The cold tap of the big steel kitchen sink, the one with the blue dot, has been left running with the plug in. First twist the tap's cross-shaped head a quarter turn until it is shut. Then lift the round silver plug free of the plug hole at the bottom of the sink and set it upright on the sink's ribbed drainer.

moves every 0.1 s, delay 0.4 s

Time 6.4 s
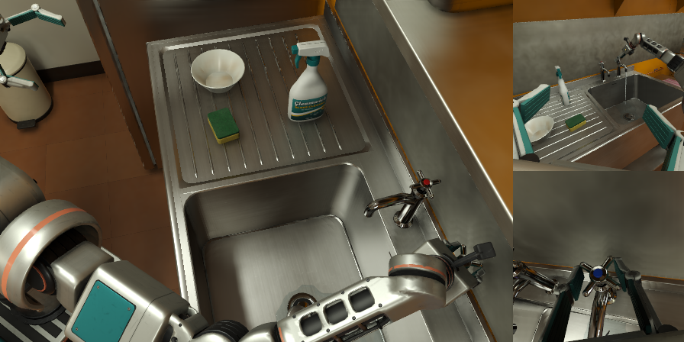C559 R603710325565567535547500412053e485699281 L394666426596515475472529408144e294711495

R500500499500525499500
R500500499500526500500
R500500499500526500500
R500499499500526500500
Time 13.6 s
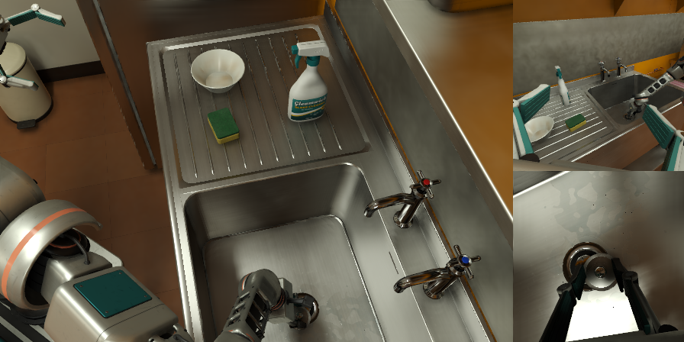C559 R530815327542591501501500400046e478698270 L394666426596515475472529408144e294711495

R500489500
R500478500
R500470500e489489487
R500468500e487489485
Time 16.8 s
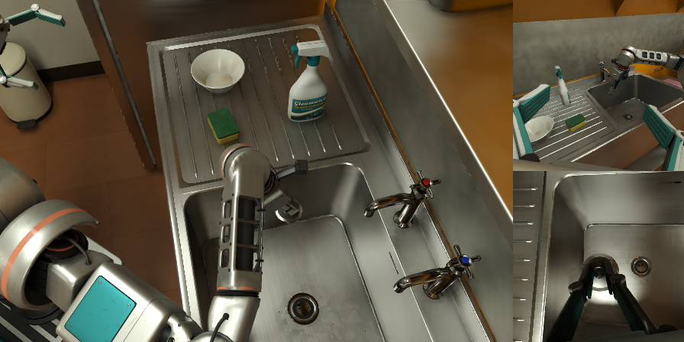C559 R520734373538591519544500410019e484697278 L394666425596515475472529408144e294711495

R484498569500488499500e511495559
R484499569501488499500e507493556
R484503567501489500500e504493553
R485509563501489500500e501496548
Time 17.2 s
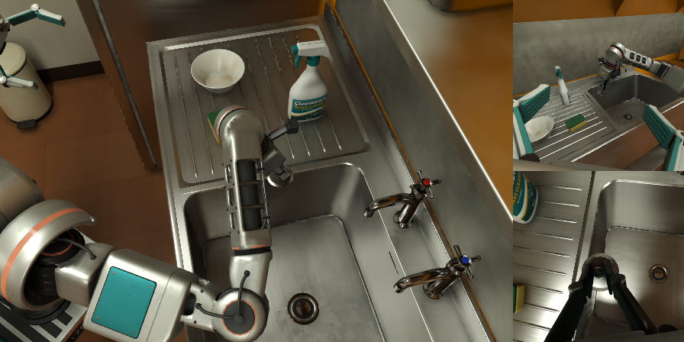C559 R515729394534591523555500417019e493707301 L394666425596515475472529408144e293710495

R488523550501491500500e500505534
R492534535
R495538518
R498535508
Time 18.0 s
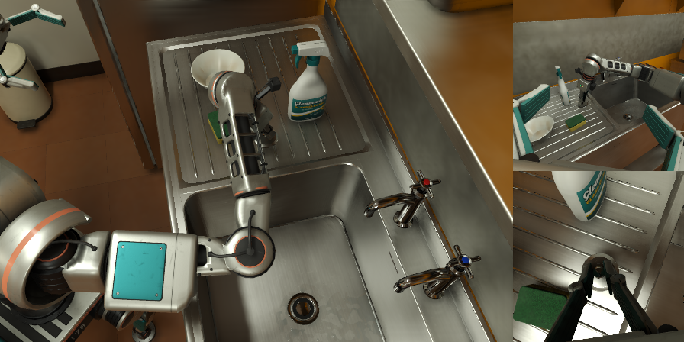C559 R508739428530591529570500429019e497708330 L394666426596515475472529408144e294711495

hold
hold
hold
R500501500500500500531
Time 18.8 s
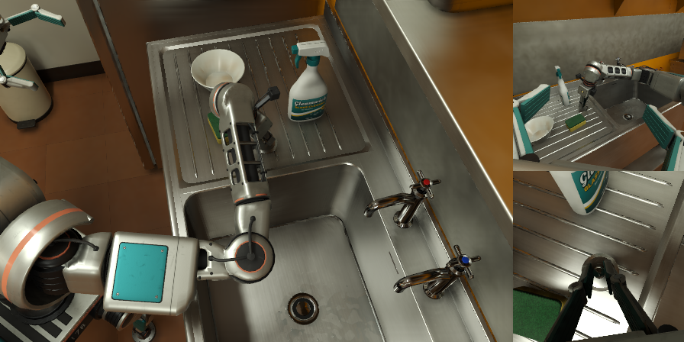C559 R508746428530591530571500429019e496712328 L394666425596515475472529408144e294711495

R490454490500500500517
R485450484
R480448479500500500519
R477449476
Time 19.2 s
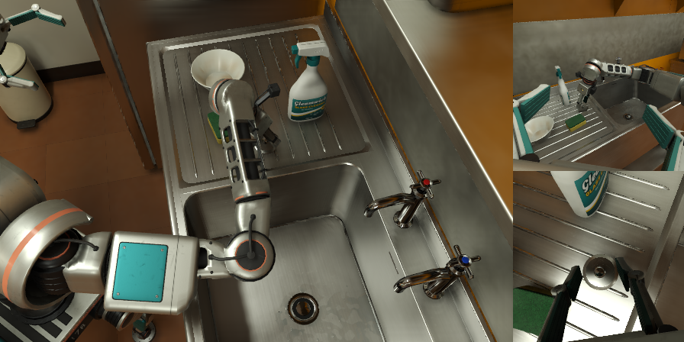C559 R508742428530591530571500430059e496710329 L394666426596515475472529408144e294711495

R477452476499500500511e499468490
R480459479e498470492
R484467483
R489479489
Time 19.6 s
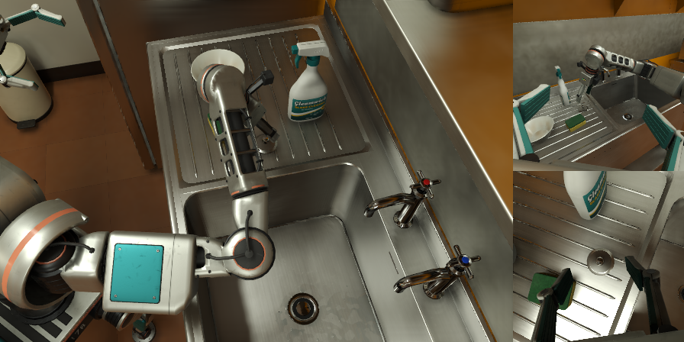C559 R503726423530590531571500430091e497703328 L394666426596515475472529409144e294711495

hold
hold
hold
hold
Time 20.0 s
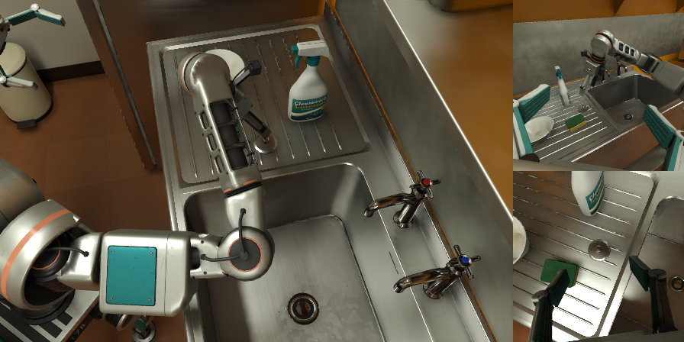C559 R496713417530590530571500429100e496694325 L394666425596514475472529409144e294711495

hold
hold
hold
hold
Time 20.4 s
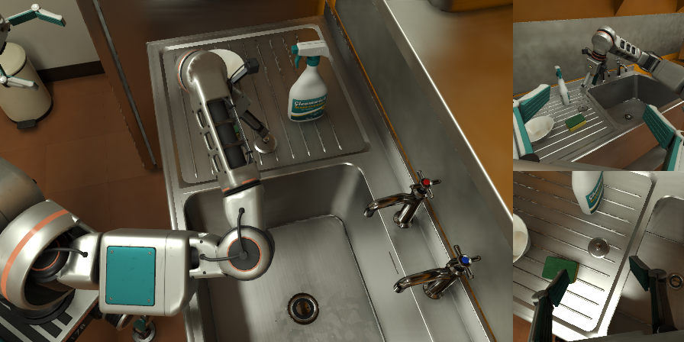C559 R495711416530591530571500429100e496692325 L394666426596515475472529408144e293711495

hold
hold
hold
hold
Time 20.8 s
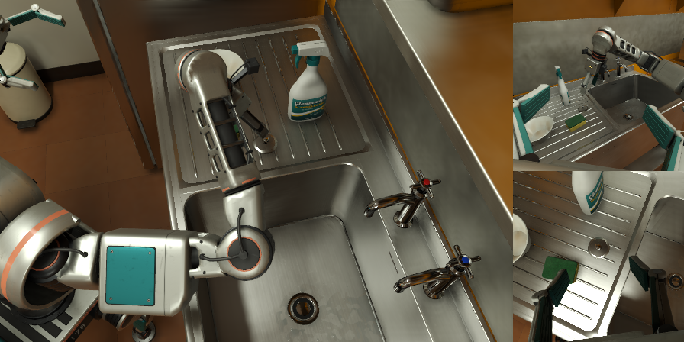C559 R495711416530591530571500429100e496692325 L394666426596515475472529408144e294711495

hold
hold
hold
hold
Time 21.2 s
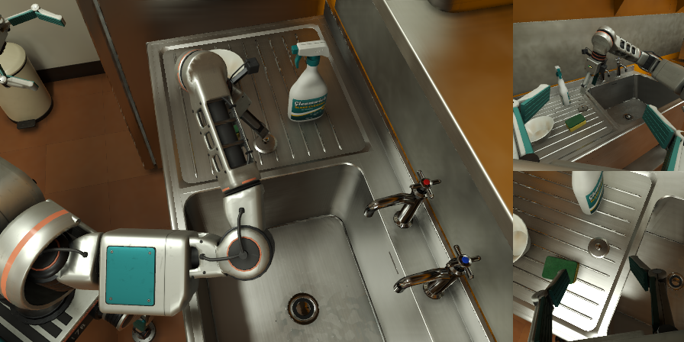C559 R495711416530591530571500429100e496692325 L394666426596515475472529408144e294711495

hold
hold
hold
hold
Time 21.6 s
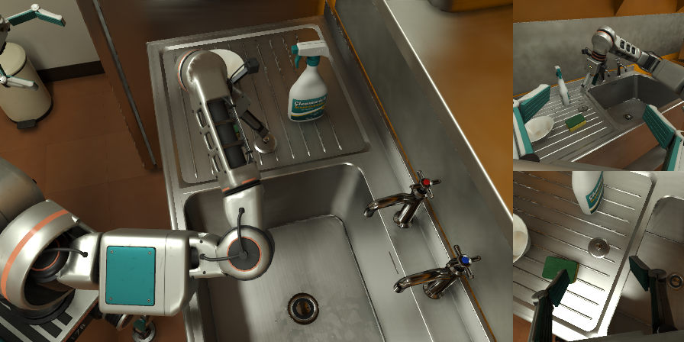C559 R495711416530591530571500429100e496692325 L394666426596515475472529408144e294711495

done
